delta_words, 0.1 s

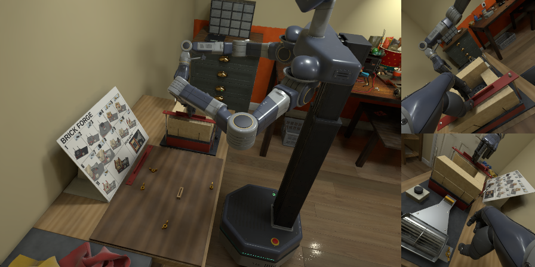R -36 702 1355, 6 100 -1, -20 0 -98, 29, tips 15 17 124, 15 77 126, 6 44 74, -10 41 66, -21 39 60. L 6 637 1009, 4 99 13, -24 13 -96, 0, tips 15 -40 123, 24 -55 125, 7 -54 125, -10 -43 56, -22 -42 51. Base. Camera 832, 5 59 80, 100 -8 0

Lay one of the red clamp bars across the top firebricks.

R right 0 close 1t500501500i500500500m500500500r500500500l501499499 L up 1 near 1 tipaway 0t500486494i498507497m499507497r500501500l501501501 B500500500
